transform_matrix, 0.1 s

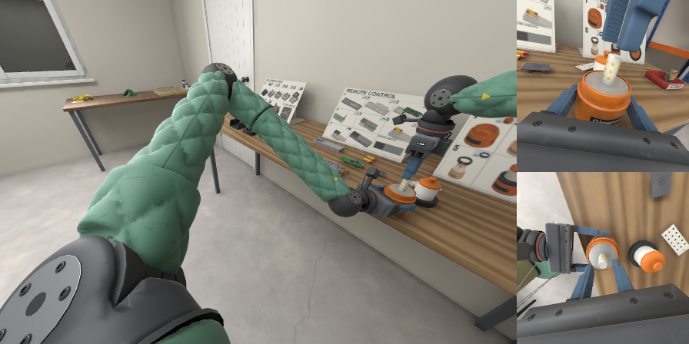R 754 36 134, 0 0 -100, 99 -17 0, 34. L 750 36 42, 84 -52 -17, -53 -85 0, 83. Base. Camera 129 62 425, 62 57 -54, 67 -74 -1
right matrix: 0.167 0.986 0.002 0.754 0.986 -0.167 -0.001 0.036 0.000 0.002 -1.000 0.134; gripper: 0.034
left matrix: 0.142 -0.529 0.837 0.750 -0.085 -0.849 -0.522 0.036 0.986 0.003 -0.166 0.042; gripper: 0.083
base: 0.000 0.000 0.000

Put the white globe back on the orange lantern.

right matrix: 0.026 1.000 -0.003 0.764 0.999 -0.026 0.039 0.032 0.039 -0.004 -0.999 0.156; gripper: 0.069
left matrix: 0.146 -0.527 0.837 0.750 -0.086 -0.850 -0.520 0.036 0.986 0.004 -0.169 0.042; gripper: 0.073
